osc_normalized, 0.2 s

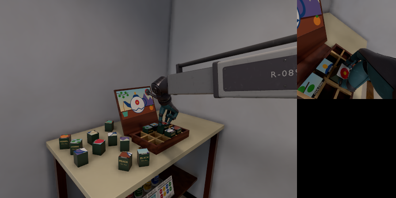R 773 20 81, 5 13 -99, 38 -92 -10, 37, tips 15 16 123, 24 68 124, 7 69 123, -8 28 65, -17 31 56. Base. Camera 58 418 390, 90 -38 -22, -38 -92 4

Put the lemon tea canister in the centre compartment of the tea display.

[0.006, 0.014, -0.025, -0.048, 0.016, 0.000, 0.52, 0.000, 0.000, 0.000, 0.000, 0.000, 0.000, 0.000, 0.000, 0.000, 0.000, 0.000, 0.000, 0.000, 0.000, 0.000, 0.000, 0.000, 0.000]
